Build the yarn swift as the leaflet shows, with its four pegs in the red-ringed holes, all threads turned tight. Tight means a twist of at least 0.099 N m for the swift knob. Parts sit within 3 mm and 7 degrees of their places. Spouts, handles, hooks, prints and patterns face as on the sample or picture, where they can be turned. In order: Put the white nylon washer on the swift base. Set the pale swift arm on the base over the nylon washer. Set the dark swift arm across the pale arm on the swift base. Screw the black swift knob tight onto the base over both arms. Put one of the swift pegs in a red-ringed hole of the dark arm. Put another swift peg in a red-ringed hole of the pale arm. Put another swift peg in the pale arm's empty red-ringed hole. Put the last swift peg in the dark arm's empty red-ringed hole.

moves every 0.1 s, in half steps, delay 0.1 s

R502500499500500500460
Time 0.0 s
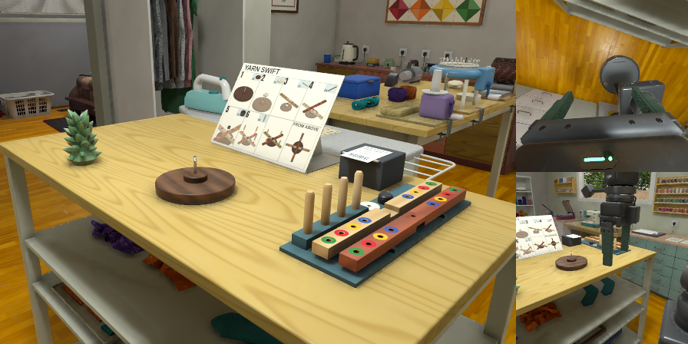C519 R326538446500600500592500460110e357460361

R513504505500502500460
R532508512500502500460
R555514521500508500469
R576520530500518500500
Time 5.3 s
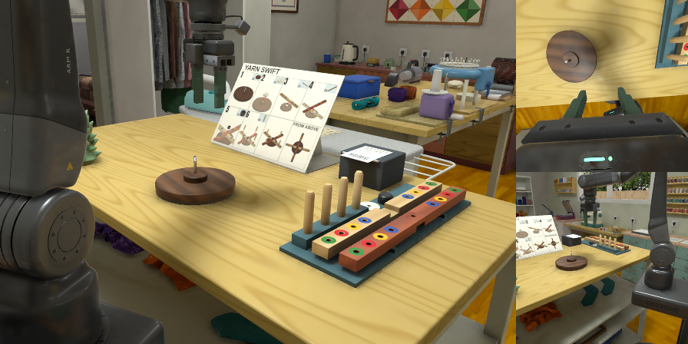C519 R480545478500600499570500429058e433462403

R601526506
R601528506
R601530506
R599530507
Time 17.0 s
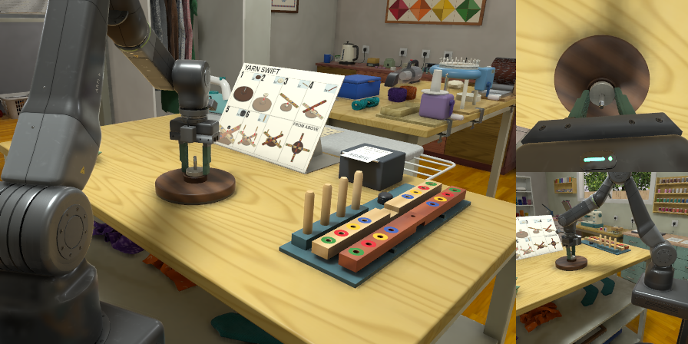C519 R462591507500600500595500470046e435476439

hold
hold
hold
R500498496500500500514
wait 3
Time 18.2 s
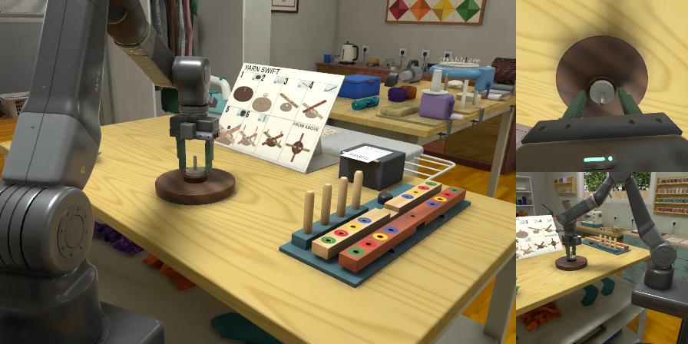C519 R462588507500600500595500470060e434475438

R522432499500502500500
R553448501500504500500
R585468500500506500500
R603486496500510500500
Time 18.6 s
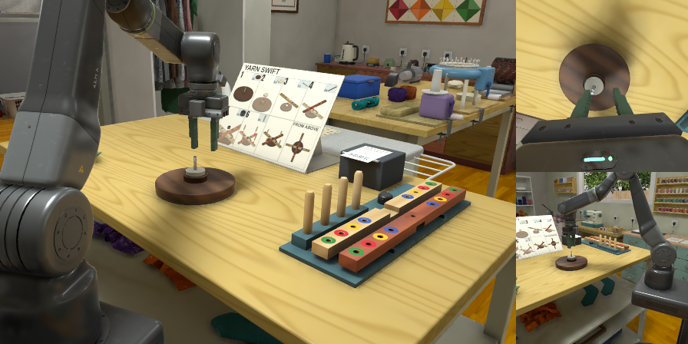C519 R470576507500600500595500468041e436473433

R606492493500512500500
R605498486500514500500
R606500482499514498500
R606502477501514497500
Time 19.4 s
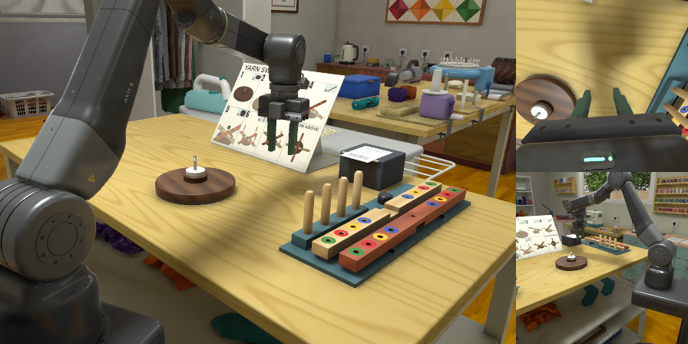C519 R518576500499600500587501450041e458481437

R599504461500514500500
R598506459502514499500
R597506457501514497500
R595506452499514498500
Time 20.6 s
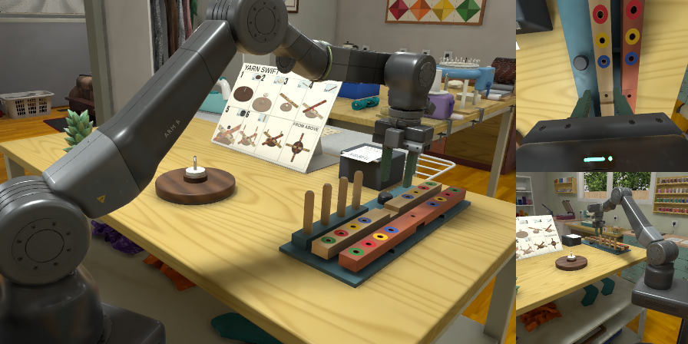C519 R576583470499600500571501430041e494501432

hold
hold
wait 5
R496498500
hold
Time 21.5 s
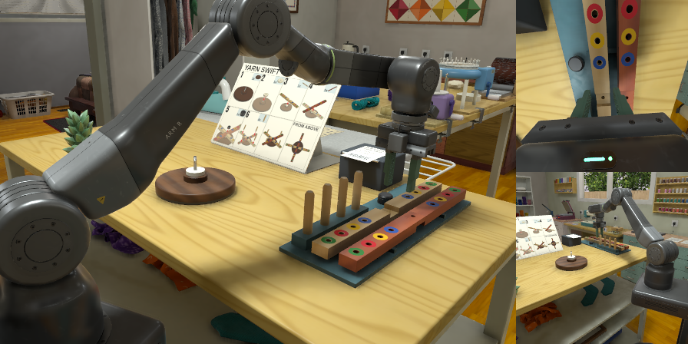C519 R576584469499600500571500430041e495502431

hold
hold
R497520499
R497544497
R497554497
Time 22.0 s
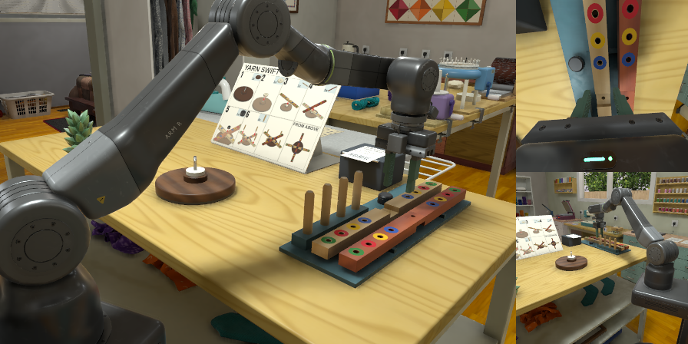C519 R576586469499600500571500430041e495502431

R497550499
R497538499
R497522499
R497508497
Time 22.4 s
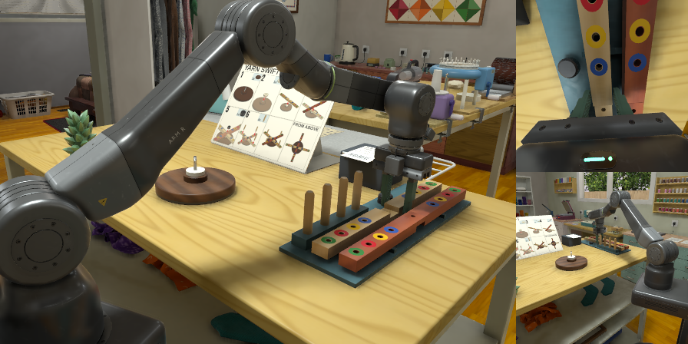C519 R576598469499600500571500430041e498506433

hold
R497498499
R498498501501500497484
hold
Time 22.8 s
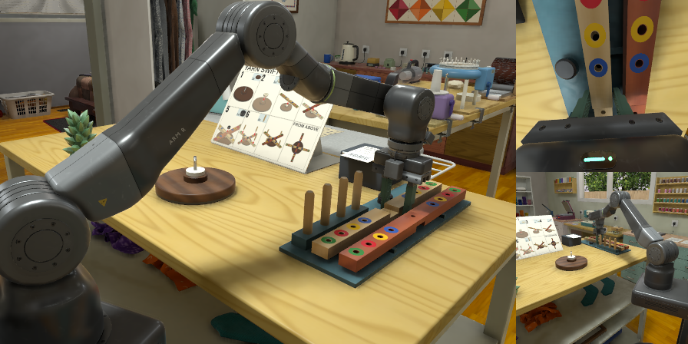C519 R576599469499600500571500430041e498506433

R497498499500500500500
hold
R497498499
hold
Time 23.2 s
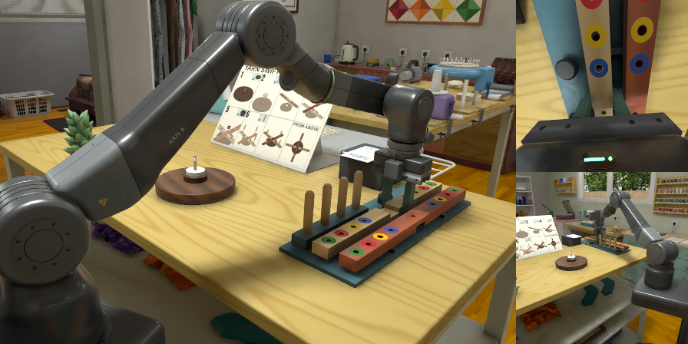C519 R576599469500600500571500430035e498506433

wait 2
R497476499
R496452500
R493430499500498500500
R487416499500494500500
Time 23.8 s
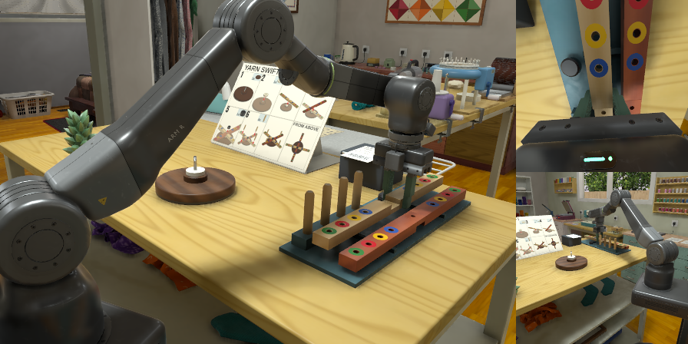C519 R576592469500600500571500430035e496504432

R469410503500486500500
R450412507500478500500
R431426513500470500500
R420444518500466500500
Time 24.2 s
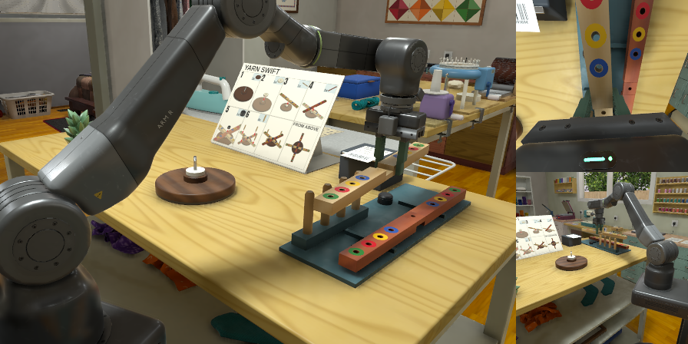C519 R568574470500600500580500440035e489494429

R412464524498466501500
R409476527498466501500
R409486531500464500500
R408490534500464500500
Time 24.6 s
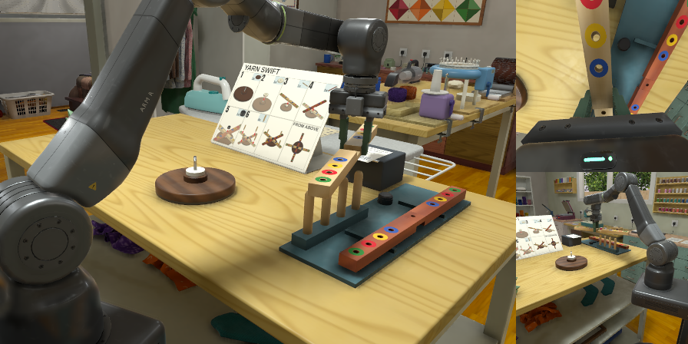C519 R549567476500600500593500464035e476484428

R409494536499466503500
R408496539499466503500
R406498539500464500500
R404496540500464500500
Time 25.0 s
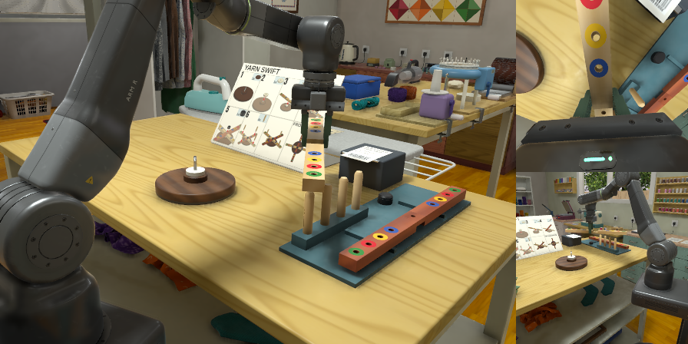C519 R529566485500600500600500491035e464478428

R402496541500466500500
R402498541500468500500
R404498540500468500500
R404498540501468502500
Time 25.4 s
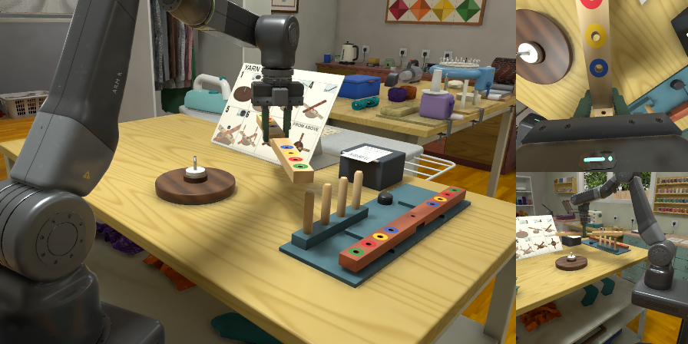C519 R508566494500600500599500517035e453474428

R403500538501468502500
R402500536500468500500
R403502538500468500500
R405506537500470500500
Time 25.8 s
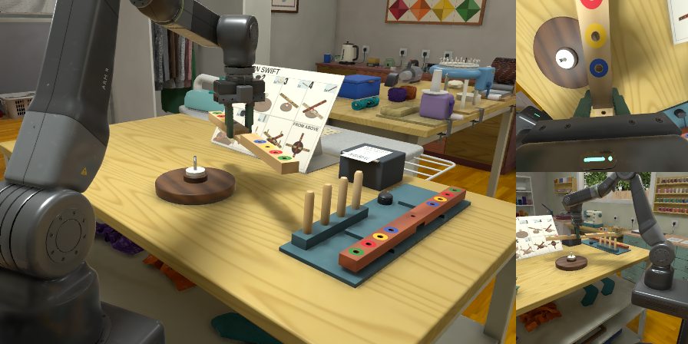C519 R487567503500600500591500541035e444472429

R404510536500474500500
R405514533500480500500
R413526530500488500500
R424536525501494502500
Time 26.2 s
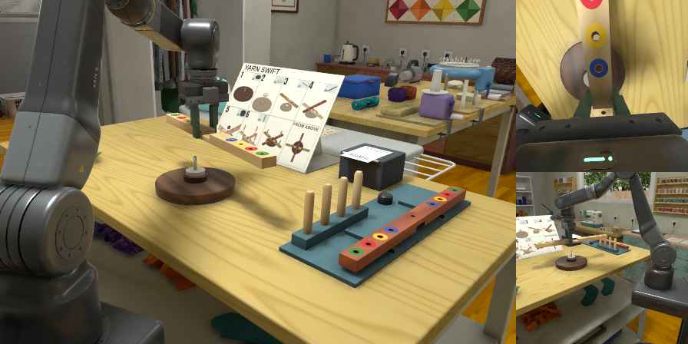C519 R466570511501600500582500557035e435472432

R450540515
R478534505
R495518498
R499502498
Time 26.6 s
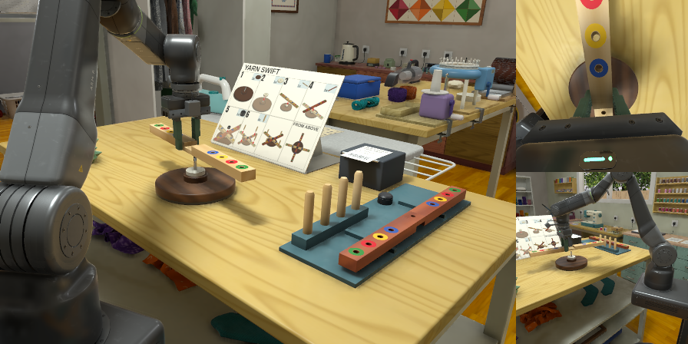C519 R456579515500600500581500558035e431475437

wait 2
R501498497
hold
R503498497
R505498496
hold
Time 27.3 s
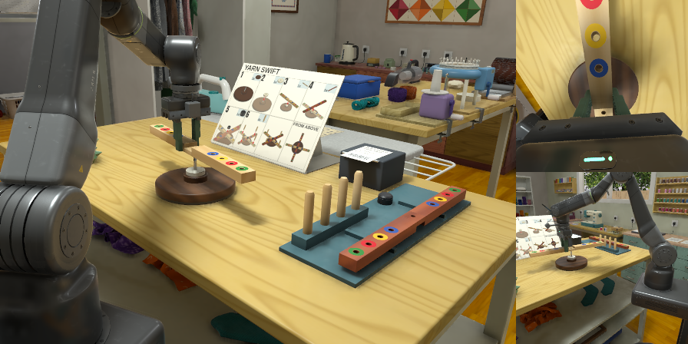C519 R457579515500600500581500558035e431475437

hold
R498498496499500498500
hold
R501500497
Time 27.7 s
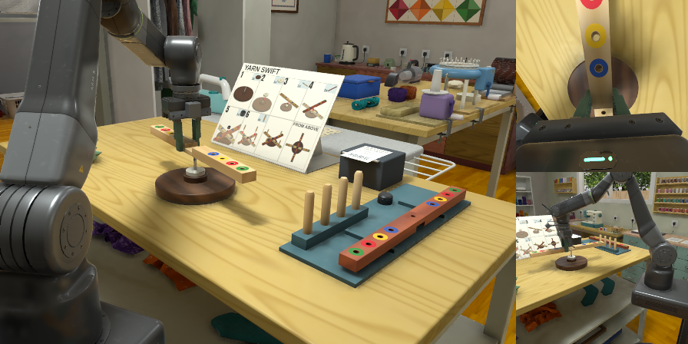C519 R457579514500600500581500558035e431475437

R502504499
R502506499
R501508497
R501508497
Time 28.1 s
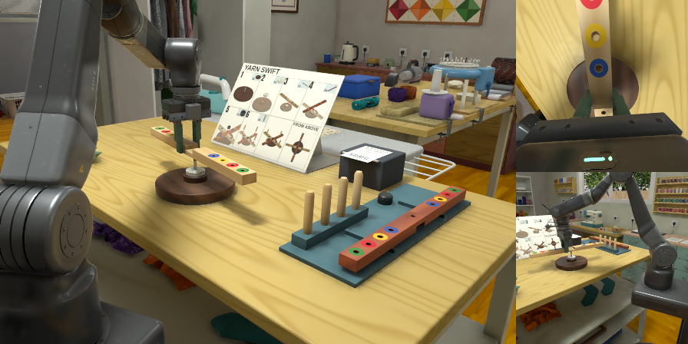C519 R457581515500600500581500558035e432475438

R501508497
R502510499
R502510499
R502508499
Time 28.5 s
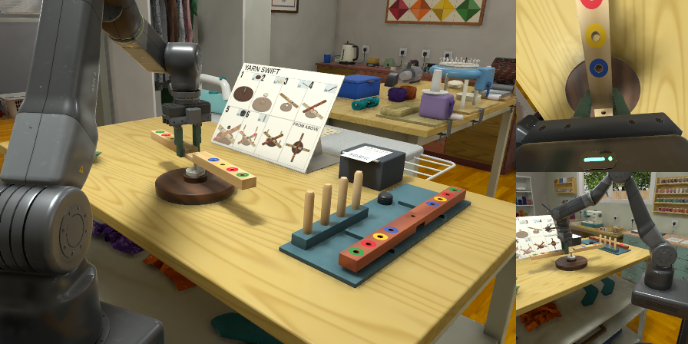C519 R457583515500600500581500558035e432476440

R499502498500498500500
R498500496
R500500496
hold
R503502497
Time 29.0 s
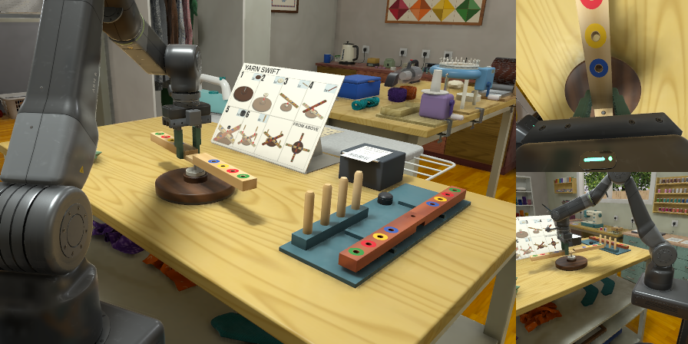C519 R457584514500600500581500559035e432476440

R504504498
R504508498
R502514499
R501498497
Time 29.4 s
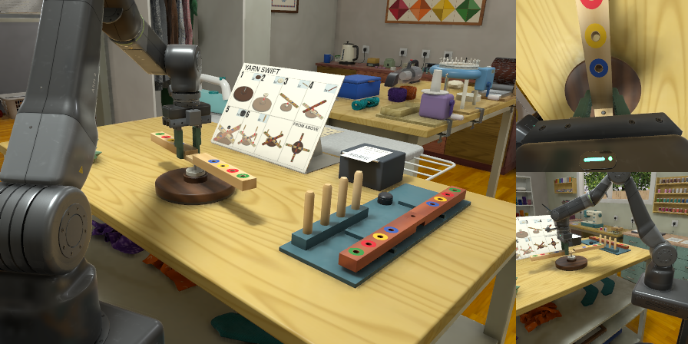C519 R457584514501600499581500559035e432477440

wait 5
R504498498
R502500499
hold
R499500498
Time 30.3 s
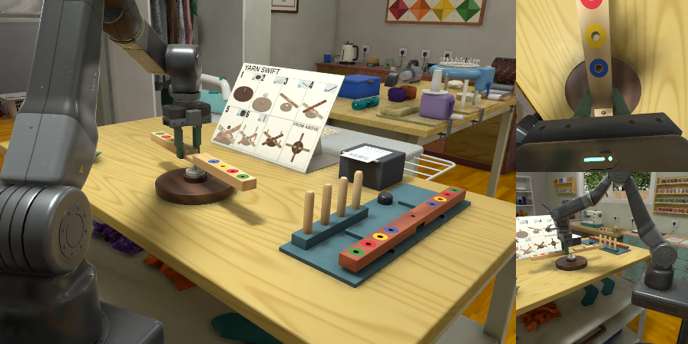C519 R457584514500600499581500559035e432476440

R501500497
R503502497
hold
R504502498
hold
R502504499
R500506500
R500512500
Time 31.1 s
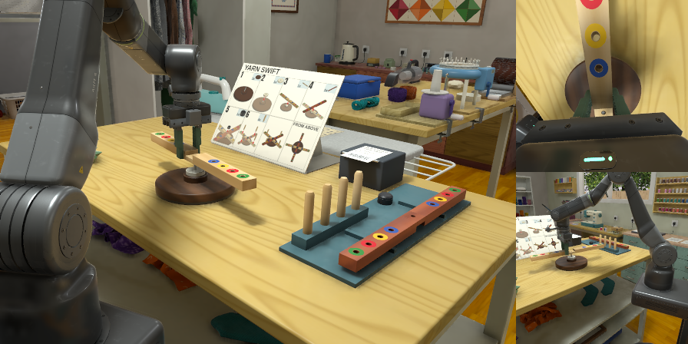C519 R457584514500600499581500559035e432477440

R502516499
R500498500500500500500
hold
R502498499503500501500
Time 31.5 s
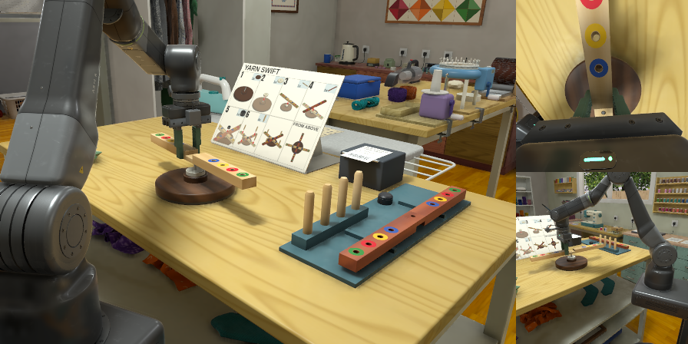C519 R457584515500600498581501558035e432477440

hold
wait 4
R499500498
hold
R498500496
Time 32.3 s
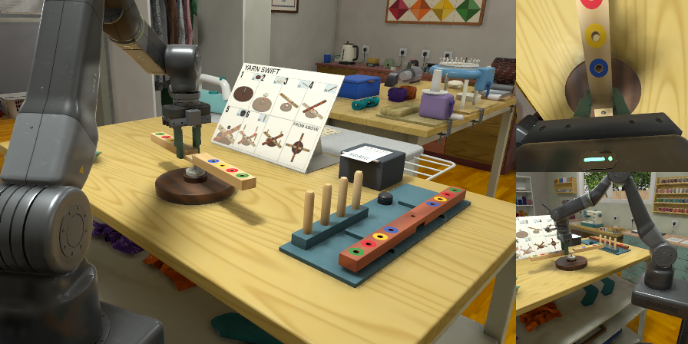C519 R457584515500600499581500558035e432477440

R500502496
R502502495
R503502497
R504504498
R502504499503500501500
R500506500
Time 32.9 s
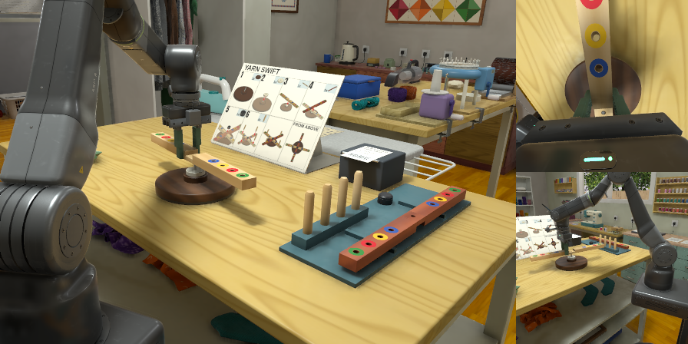C519 R457584515500600499581500558035e432477440

R500510500
R500514500
R500498500500500500500
hold
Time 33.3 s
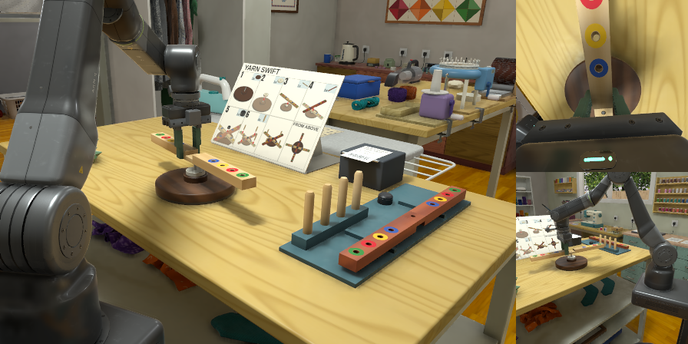C519 R457584515501600498581500558035e432477441

R500498500503500501500
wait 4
R500500500
R500502500
hold
R500504500
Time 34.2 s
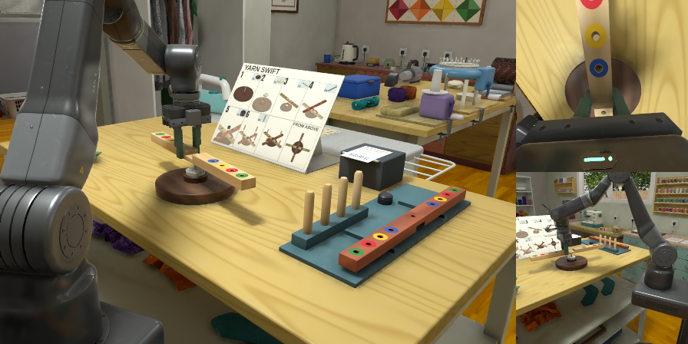C519 R457584515500600499581500558035e432477440

R500504500503498501500
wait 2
R499504498
R500504500
R499502503
R499504503
R501504502
R502504504
hold
R503502503
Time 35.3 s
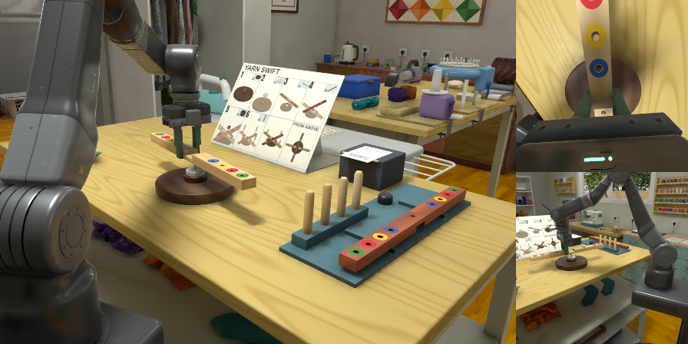C519 R457584515500600499581501558035e432477441

R505504502
R504504500
hold
R504504498
R501504497
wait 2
R500502496
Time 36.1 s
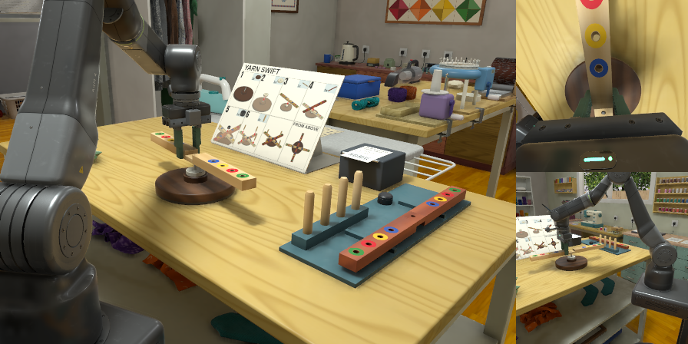C519 R457584515500600499581500559035e432477440

R498504496
R497504499
hold
R496502502
hold
R497504503
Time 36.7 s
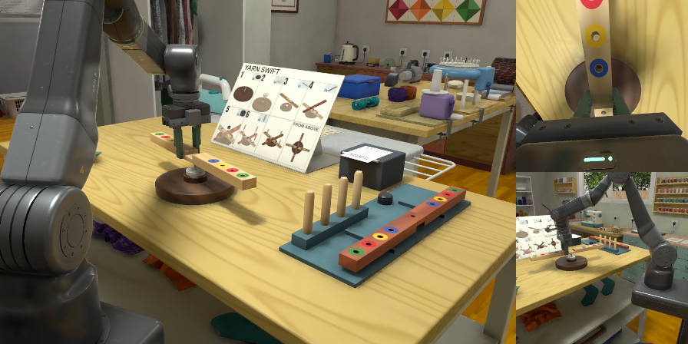C519 R457584515500600499581500559035e432477440

R498504505
R497504508
R499502507
R501504506
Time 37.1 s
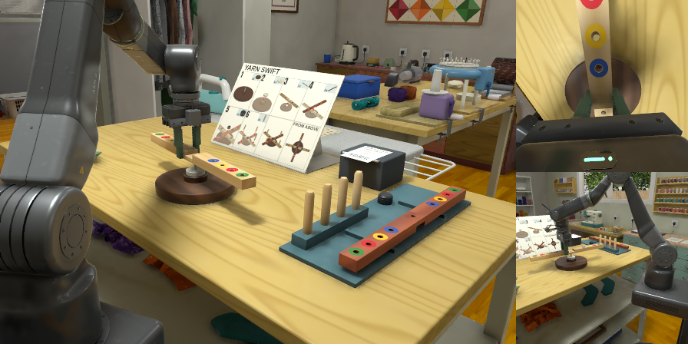C519 R457584515501600499581500559035e432477441

R502504505
R503504503
R505504502
R507504501
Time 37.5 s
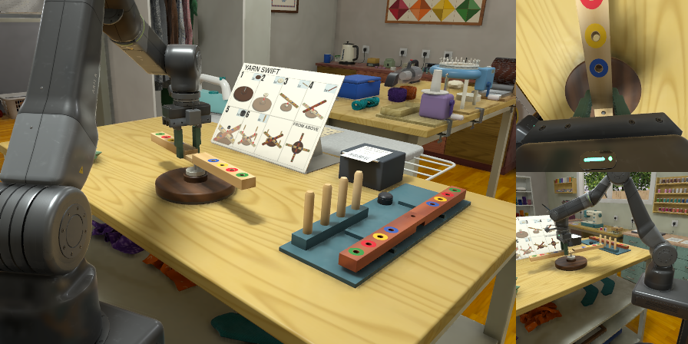C519 R457584515500600499581501558035e432477441

R508504499
R509504496
R510504493
R508504494
